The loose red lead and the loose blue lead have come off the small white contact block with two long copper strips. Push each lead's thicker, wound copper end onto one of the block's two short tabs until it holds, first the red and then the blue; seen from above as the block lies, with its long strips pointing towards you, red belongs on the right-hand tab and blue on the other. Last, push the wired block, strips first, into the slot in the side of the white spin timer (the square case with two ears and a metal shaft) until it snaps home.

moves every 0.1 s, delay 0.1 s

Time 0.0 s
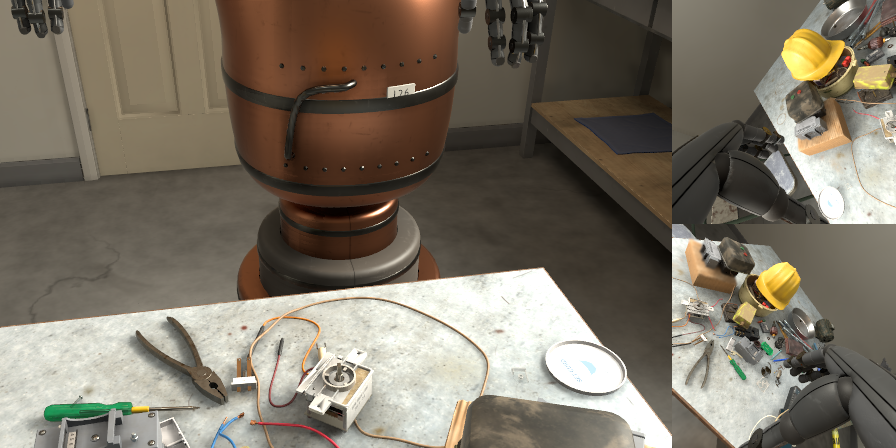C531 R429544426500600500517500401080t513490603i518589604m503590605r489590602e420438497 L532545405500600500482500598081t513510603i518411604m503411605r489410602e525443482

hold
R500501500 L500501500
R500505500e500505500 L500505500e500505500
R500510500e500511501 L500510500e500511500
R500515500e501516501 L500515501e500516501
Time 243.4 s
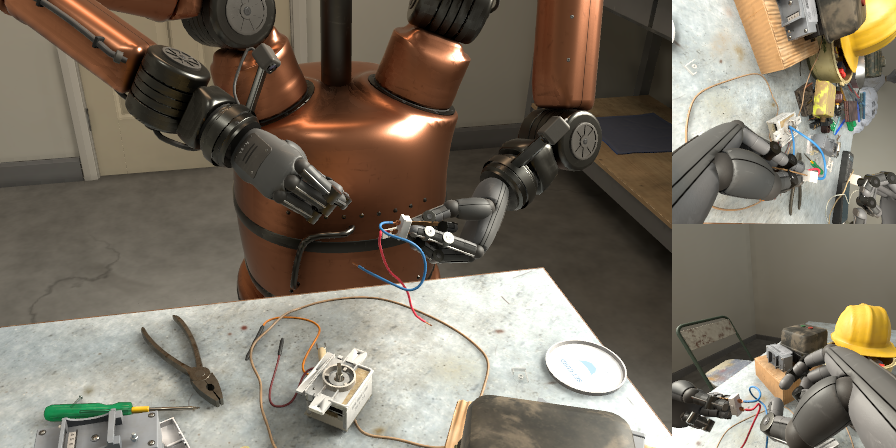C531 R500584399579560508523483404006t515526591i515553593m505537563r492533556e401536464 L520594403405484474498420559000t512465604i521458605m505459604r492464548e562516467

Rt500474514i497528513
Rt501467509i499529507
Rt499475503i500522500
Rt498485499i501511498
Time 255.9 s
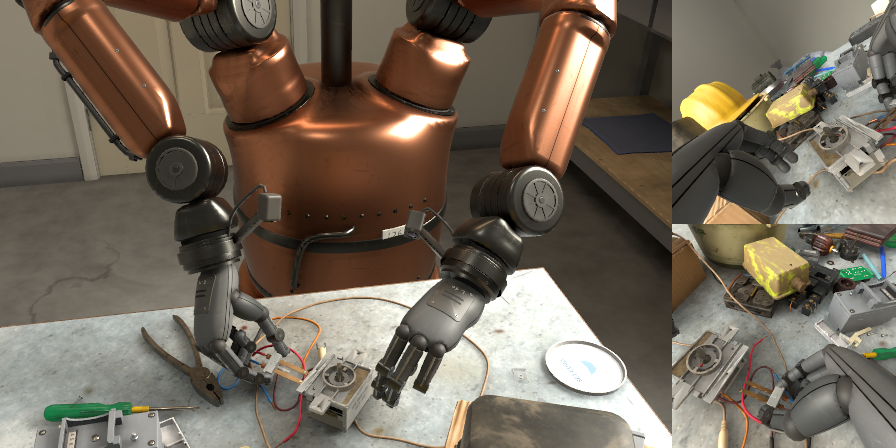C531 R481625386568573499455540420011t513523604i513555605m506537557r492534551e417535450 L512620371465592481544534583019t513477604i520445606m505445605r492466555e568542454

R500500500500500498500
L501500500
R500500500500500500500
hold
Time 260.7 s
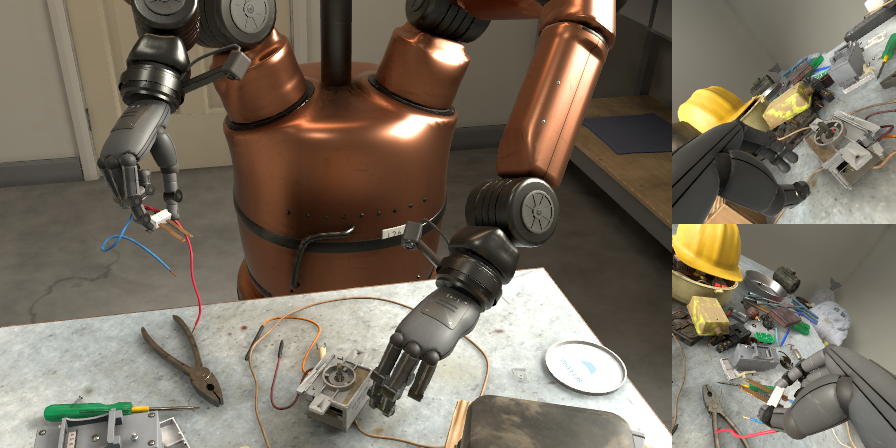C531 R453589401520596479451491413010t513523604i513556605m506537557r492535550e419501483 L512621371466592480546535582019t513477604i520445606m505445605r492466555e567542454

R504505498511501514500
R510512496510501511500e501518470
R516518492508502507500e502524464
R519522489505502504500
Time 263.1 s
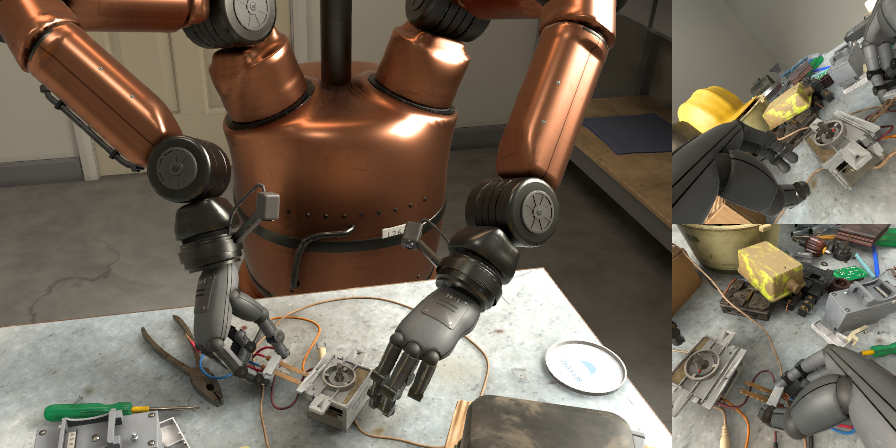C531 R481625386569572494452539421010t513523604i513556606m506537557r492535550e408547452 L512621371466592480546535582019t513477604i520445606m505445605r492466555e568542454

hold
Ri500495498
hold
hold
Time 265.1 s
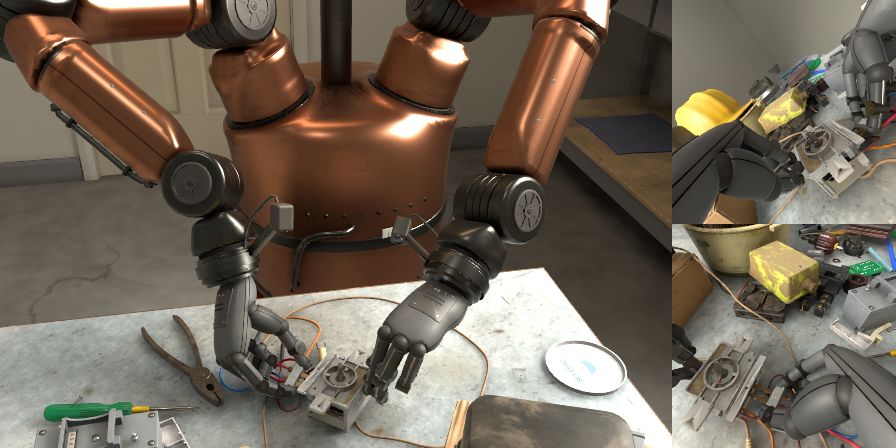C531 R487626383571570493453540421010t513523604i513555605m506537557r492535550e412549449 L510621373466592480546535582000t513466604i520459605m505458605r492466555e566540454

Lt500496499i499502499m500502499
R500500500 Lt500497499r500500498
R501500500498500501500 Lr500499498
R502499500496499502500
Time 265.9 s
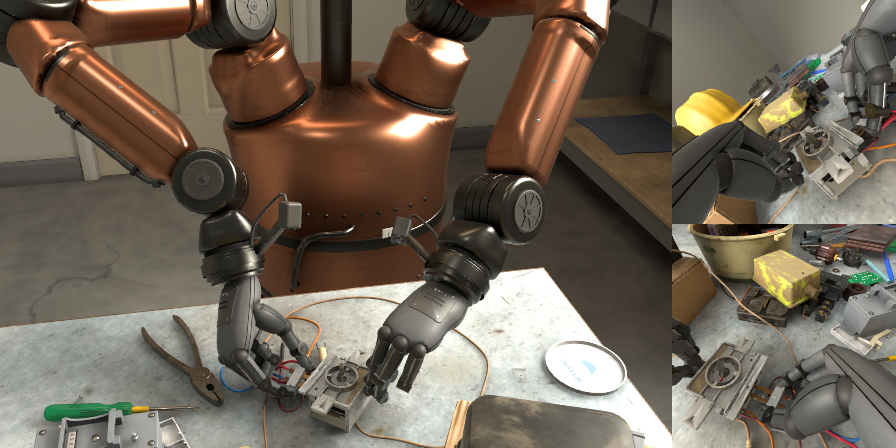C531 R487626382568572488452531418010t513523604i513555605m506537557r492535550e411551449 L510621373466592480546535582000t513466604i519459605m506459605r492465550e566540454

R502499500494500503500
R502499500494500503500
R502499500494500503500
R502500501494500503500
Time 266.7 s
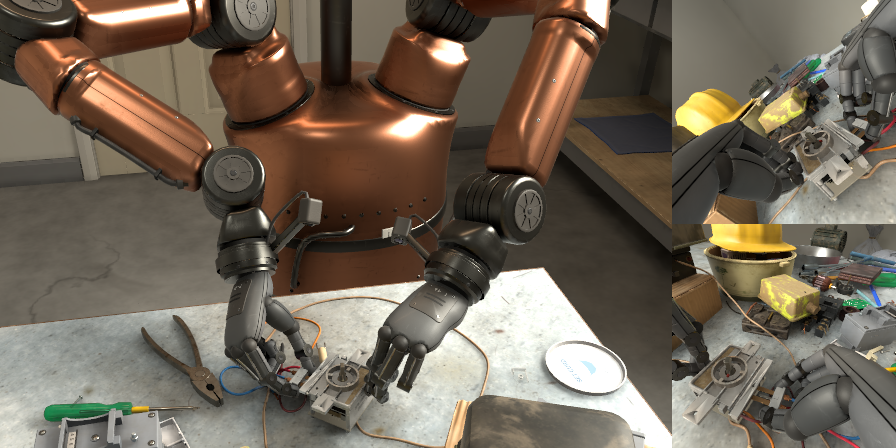C531 R488626382561575476451513414010t511523604i513555605m506537557r492535550e411556448 L510621373466592480546535582000t513466604i519459605m506459605r492465550e566540454

R503499499494500503500t502508499i501493499r500500499
R503499499494500503500t502508498i501492498m500500498r500500498
R504500499495500503500t502509498i501491498m500500498
R504500499496500502500t502509498m500500498r500501498
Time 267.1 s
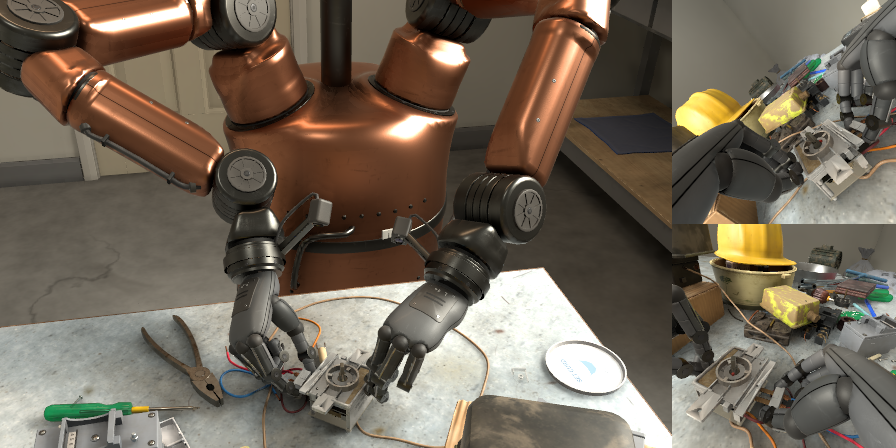C531 R489626381558575469450503413010t512523604i513555605m506537556r492535549e411559447 L510621373466592480546535582000t513466604i519459605m506459605r492465550e566541454

Rm500501498
hold
hold
R500499501
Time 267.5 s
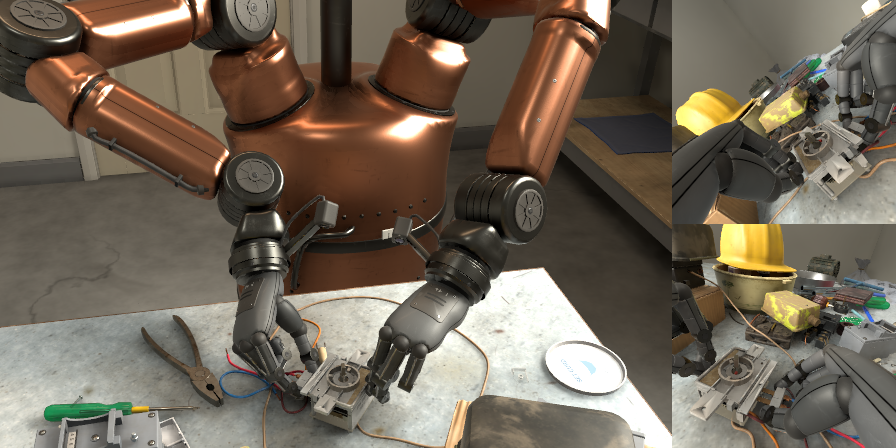C531 R490626381557575467450499413010t512524604i512555605m506537554r492536548e412560447 L510621373466592480546535582000t513466604i519459605m506459605r492465550e566541454

R499500502
R497500502
R497500501
R498499501t501506498i501493498
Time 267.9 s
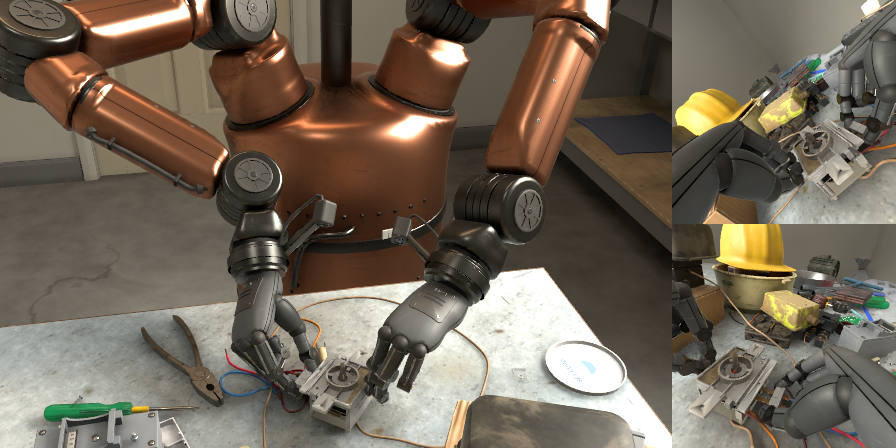C531 R489626382557575467450499413010t512524604i512555605m506538553r492536548e412560447 L510621373466592480546535582000t513466604i519459605m506459605r492465550e566541454

Rt501504499i501495499m500500501r500499501
Rm499499502r500499502
R499500500t500504499m499499503
hold
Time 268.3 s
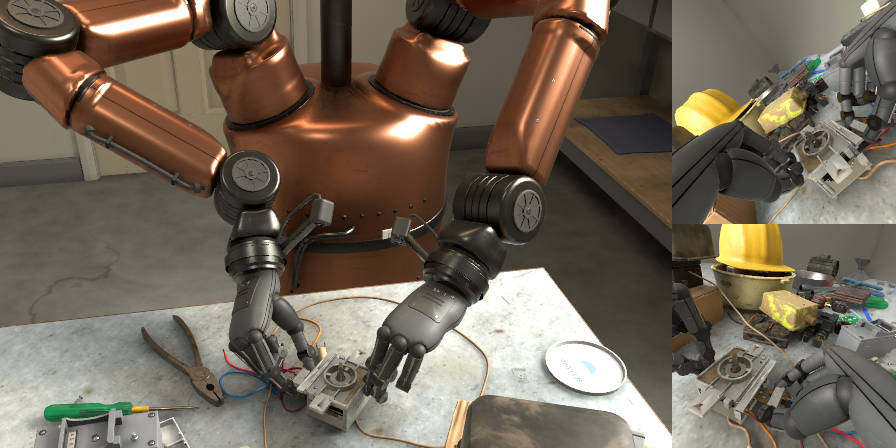C531 R489626382557575467450499413010t513523604i513555605m505537555r492535549e411559447 L510621373466592480546535582000t513466604i519459605m506459605r492465550e566541454

hold
R499499501499501499500
R499499502498501498500
R499500502497501497500
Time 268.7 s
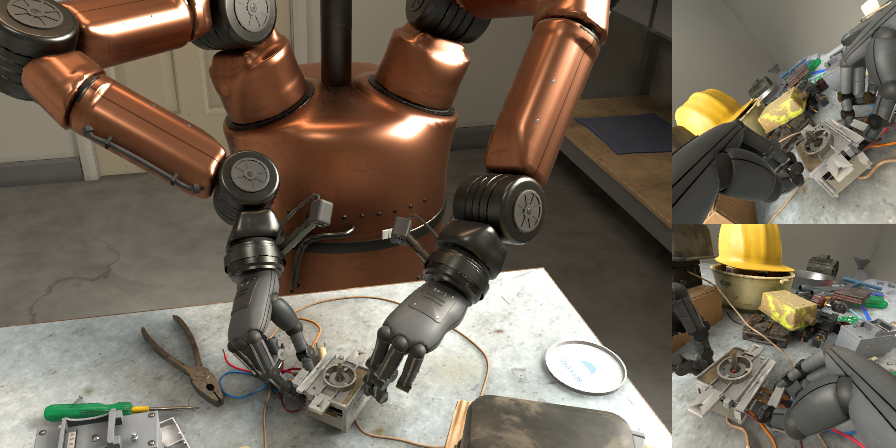C531 R488626382557574466450499414010t513523604i513555605m505537556r492535549e410560448 L510621373466592480546535582000t513466604i519459605m506459605r492465550e566541454

R500500502497502497500
R501500501498501498500m500500501r500499501
Re498506501
R501499499
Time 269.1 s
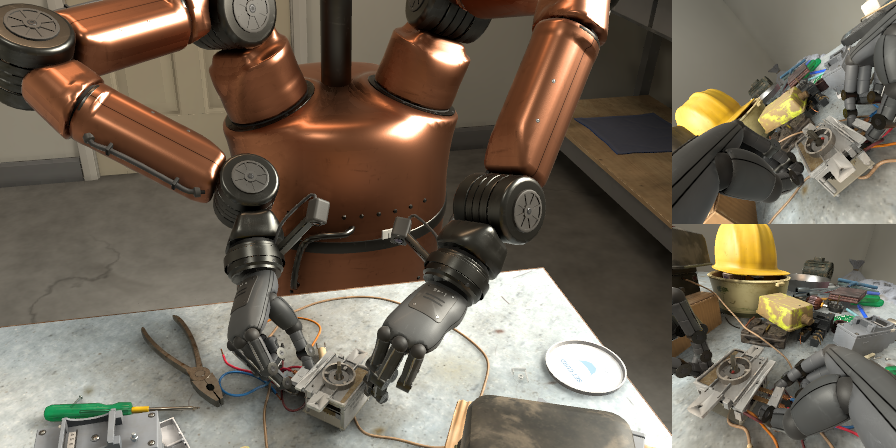C531 R488626382559571462448498414010t513523604i513555605m505537556r492535550e409563448 L510621373466592480546535582000t513466604i519459605m506459605r492465550e566541454

R502499499
R503500499
R503499499
R502499499
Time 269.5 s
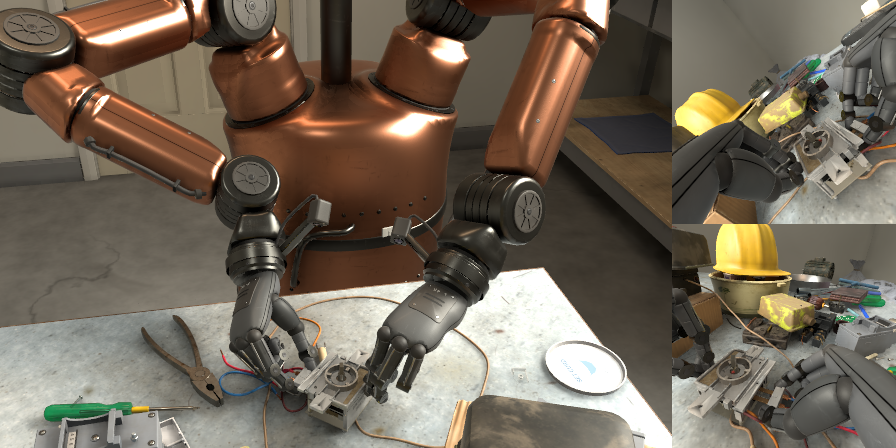C531 R489626382559571462448498414010t513523604i513555605m505536557r492534550e410564448 L510621373466592480546535582000t513466604i519459605m506459605r492465550e566540454

R502499499
R503500499
R503500499t501505499
Rt502506499i501493498m500501500r500501500
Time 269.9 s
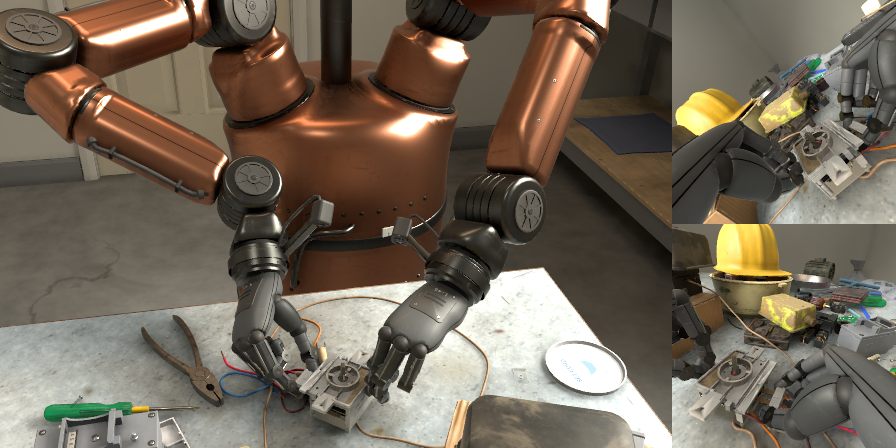C531 R490626381559571462448498414010t512523604i513555605m505536557r492534550e410564448 L510621373466592480546535582000t513466604i519459605m506459605r492465550e566540454

Rt502507499i501492498m500501499r500501499
Rt502508499i501491498m500501498
Rt502509498m500500498r500501498
Ri502490498m500500498
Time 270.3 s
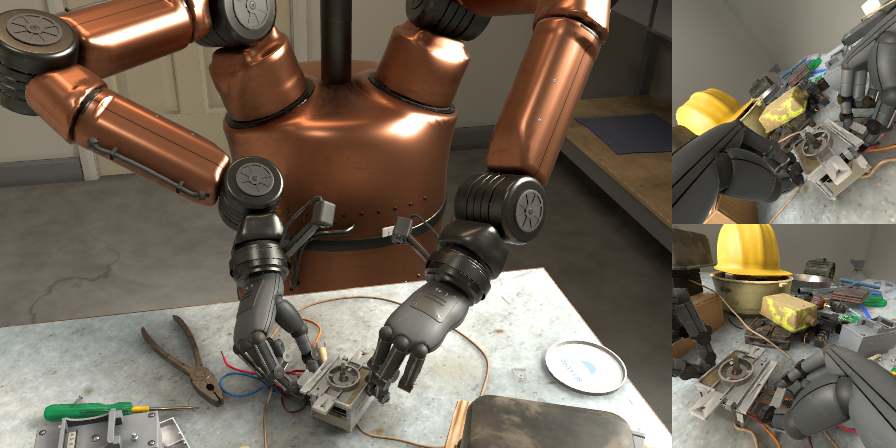C531 R490626381559571462448498414010t512524604i513555605m505537556r492535550e411564448 L510621373466592480546535582000t513466604i519459605m506459605r492465550e566540454

Rt502509498m500500498r500501498
R501499500t502509498i502489497
R500499501
R499499501
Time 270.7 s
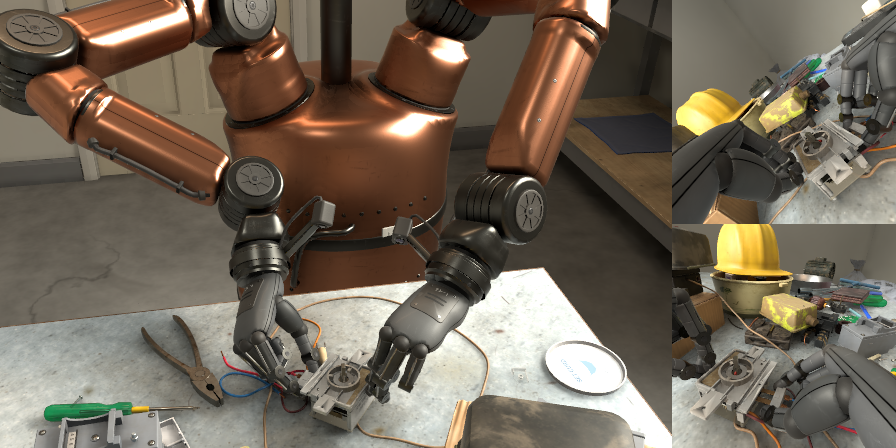C531 R490626381559571462448498414009t512524604i513555606m505537553r492536548e410564448 L510621373466592480546535582000t513466604i519459605m506459605r492465550e566540454

R497499502
R496499502
R496500502t501507499i501492498
R496500502t500505499i500495499m500500501r500499501
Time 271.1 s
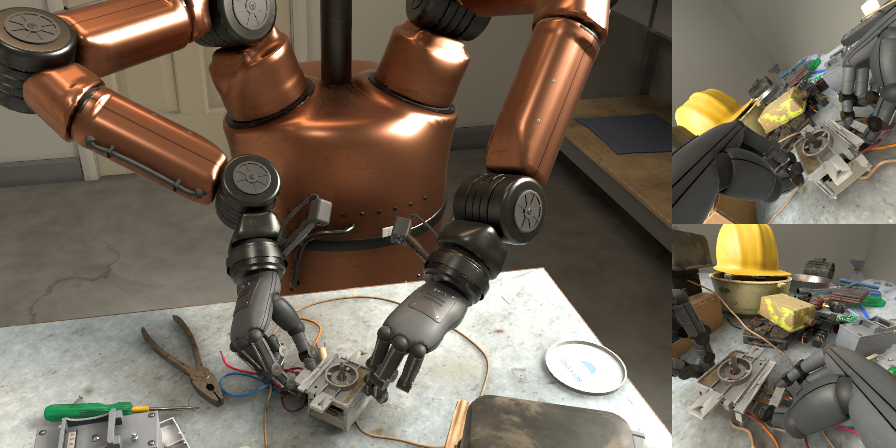C531 R489626382559571462448498414009t512524604i513555606m505537553r492536547e410564448 L510621373466592480546535582000t513466604i519459605m506459605r492465550e566540454

R497500502m500500502r500499502
R497499502m500500503
Ri501494499r500499502
hold
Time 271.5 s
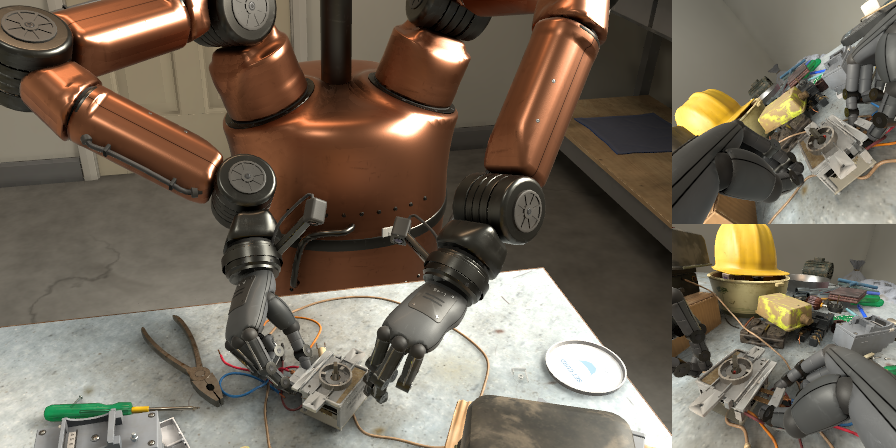C531 R487626383559571462448498414010t512524605i513555606m505537555r492535549e408563449 L510621373466592480546535582000t513466604i519459605m506459605r492465550e566540454

hold
hold
Rt500504499i500495498m500500501r500500501
Rt500499500i500500499m500500502r500500503
Rt500494500i500506500m500501503r500499505
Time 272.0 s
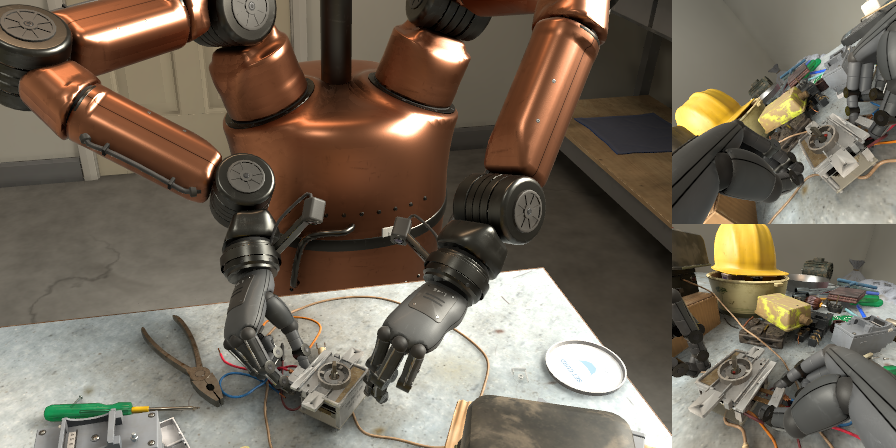C531 R487626383559571462448498414010t512523605i513555606m505537556r492535551e408563449 L510621373466592480546535582000t513466604i519459605m506459605r492465550e566540454

Rt500493500i500507500m500499505
Rt501493500i500507500m500499504
Ri500504500m500499503
Rt500498500i500501500
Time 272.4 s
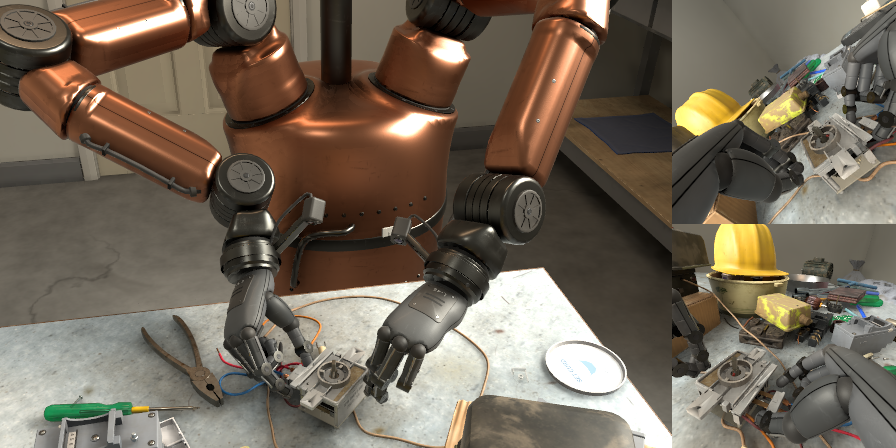C531 R487626383559571462448498414021t513516605i513563606m505536561r492534555e408563449 L510621373466592480546535582000t513466604i519459605m506459605r492465550e566540454

hold
L499499500
R500498500 L498499501
R499496500 L498500501
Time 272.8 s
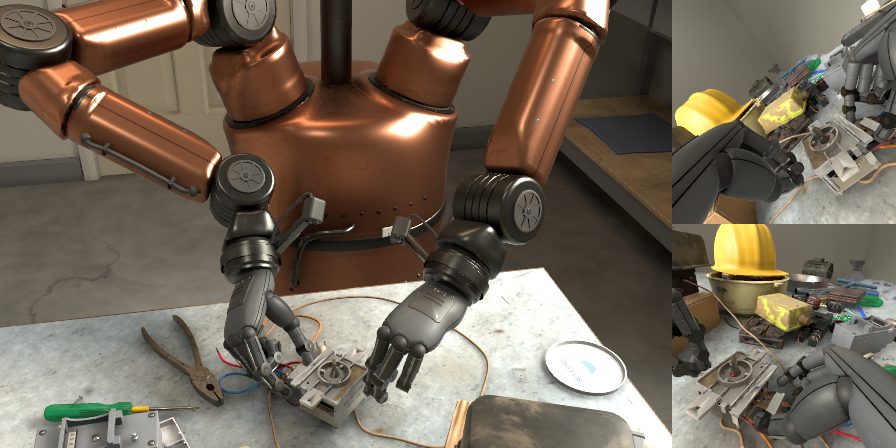C531 R487626383559571462448498414021t513516605i513563606m505536562r492534555e408563449 L509621373466592480546535582000t513466604i519459605m506459605r492465550e566540454

R499495501 L498500500
R498496501
R496497502 L498499501
R494498504
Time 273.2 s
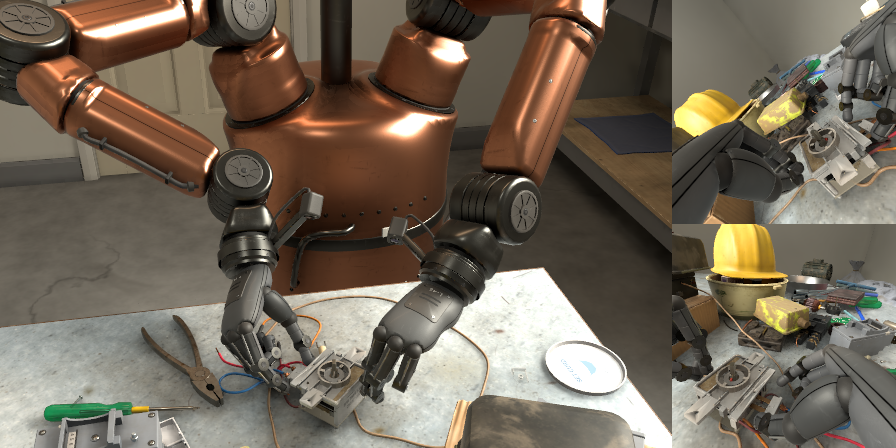C531 R487624383559571462448498414021t513516605i513563606m505536562r492534555e408562450 L509621373466592480546535582000t513466604i519459605m506459605r492465550e565540454

R493499505 L498499500
R493501505
R494503504 L499500500
R495504503 L499500501
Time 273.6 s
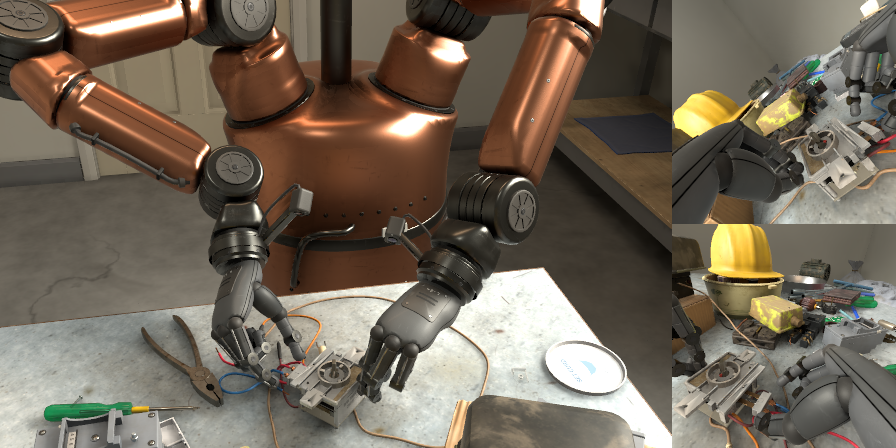C531 R483624385559571462448498414021t513516605i513563606m505536562r492534555e405561452 L508621373466592480546535582000t513466604i519459605m506459605r492465550e565540454

R497504502
R499503501
hold
hold
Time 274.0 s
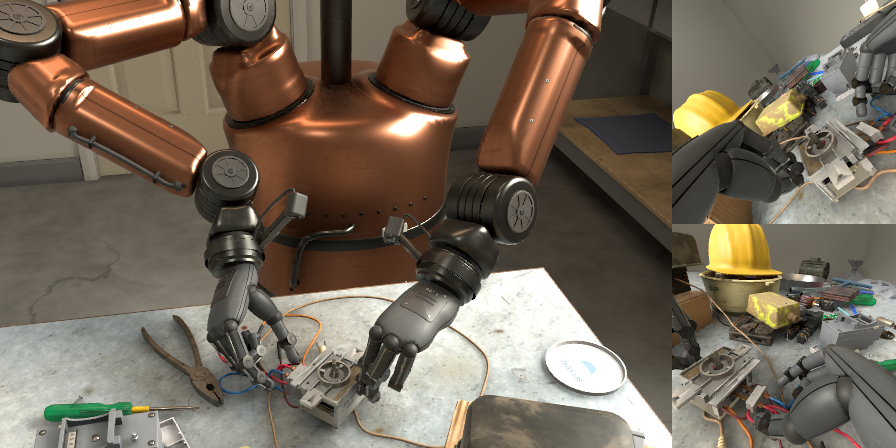C531 R483626385559571462448498414021t513516605i513563606m505536562r492534555e405562453 L508621373466592480546535582000t513466604i519459605m506459605r492465550e564540454

hold
hold
hold
R501500501500502500500t500506500i500494500
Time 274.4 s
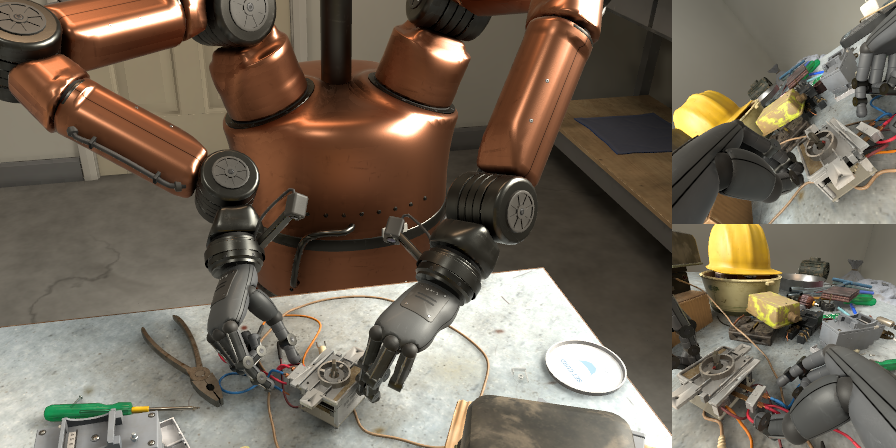C531 R483626385559571462448498414021t513516605i513563606m505536562r492534555e405562452 L508621373466592480546535582000t513466604i519459605m506459605r492465550e564540454

R501500502500504500500 L499499500
R502500503500504500500t500506500i500494500 L499500499
R502500503500504500500t500505500i500495500e502506498 L499500499
Rt500506498i500493498
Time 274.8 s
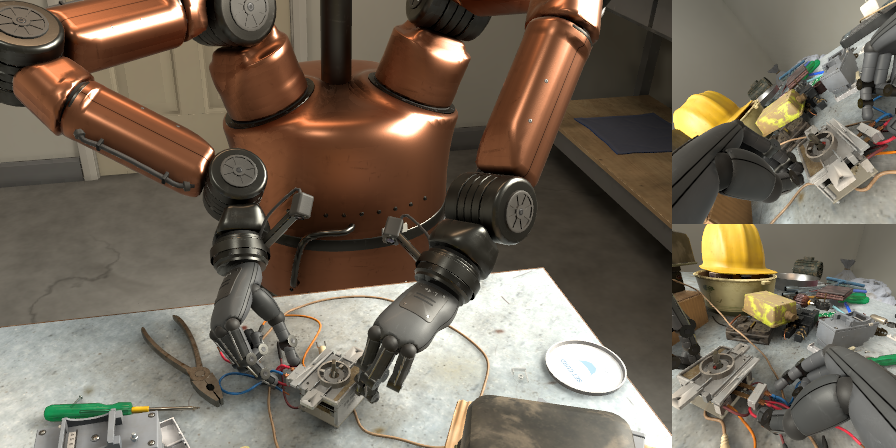C531 R483626386557571459444498417013t513521605i513557606m505536562r492534555e406563452 L507621373466592480546535582000t513466604i519459605m506459605r492465550e564540454

R501500501500502500500t502520494i503479493m500500498r500500498
Rt501506498i501493498m500501500r499500500
Rt501514496i502486495m500500498r500501498
Rt499497501i499505501m500500502r500500501
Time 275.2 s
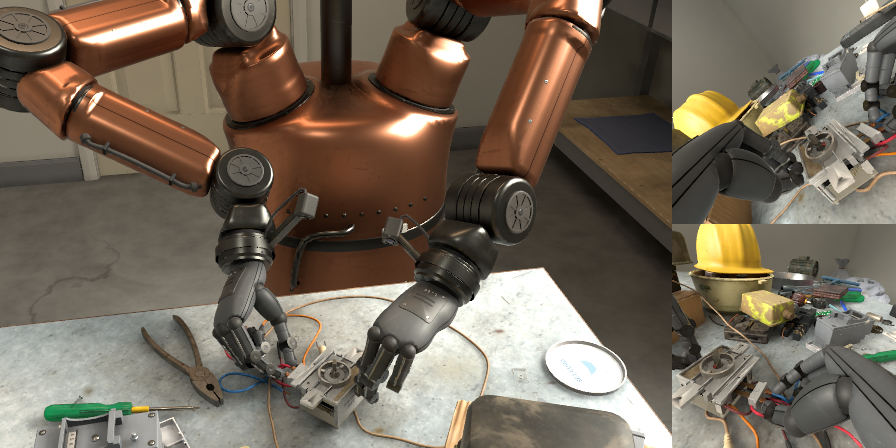C531 R484626387556571458442498419003t513527603i513550604m505537561r491534554e406564451 L507621373466592480546535582000t513466604i519459605m506459605r492465550e564540454

Rt499496502i499506502
Ri499507502
Rt500497501r500500501
Rt500499500i500500499
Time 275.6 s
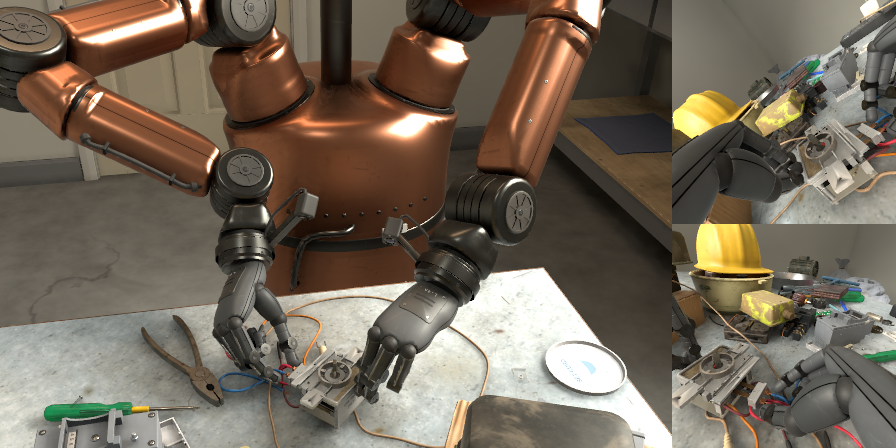C531 R484626386556571458442498418009t512524605i513556606m505537563r492534555e406564451 L507621373466592480546535582000t513466604i519459605m506459605r492465550e564540454

Rt500500499i500499499
hold
R501500499
R502500498
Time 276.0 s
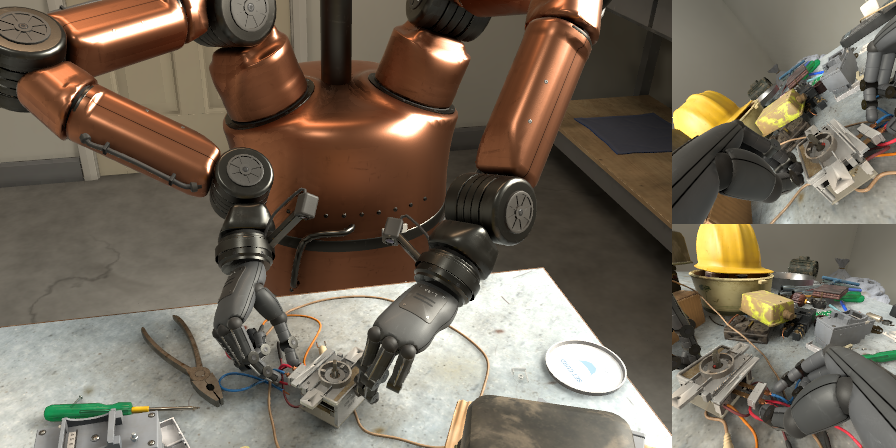C531 R484626386556571458442498418008t512524604i513554605m505537563r492534555e406564451 L507621373466592480546535582000t513466604i519459605m506459605r492465550e564540454

R503500498
R503499498
R503499498
R504500498
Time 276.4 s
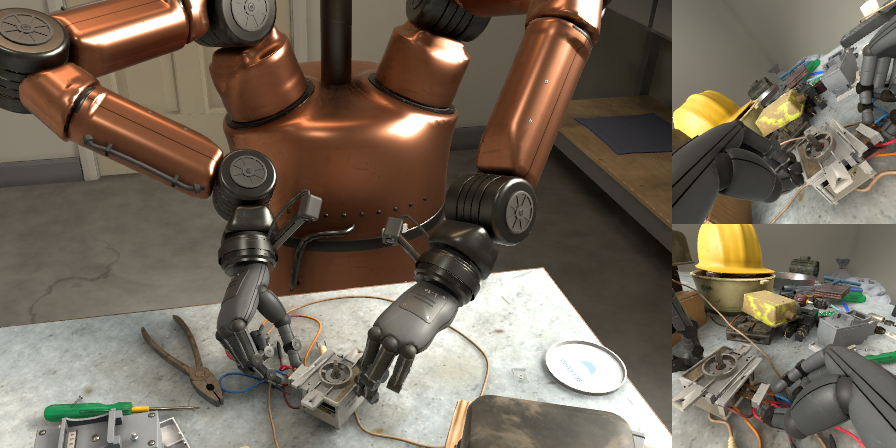C531 R485626385556571458442498418009t512524604i513554605m505537563r492534555e407564450 L507621373466592480546535582000t513466604i519459605m506459605r492465550e564540454

R504500498t501501501
R504500498
R504499498t502503500i501497500
R504500498t503513496i502488496m500500498r500500498
